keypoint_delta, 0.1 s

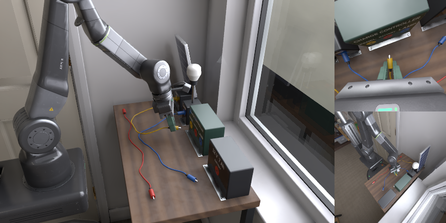R 15 592 882, 25 97 -1, -3 0 -100, 13. Camera 1464, 0 51 86, 100 1 0

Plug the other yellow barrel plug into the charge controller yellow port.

R511508528494501499503501526
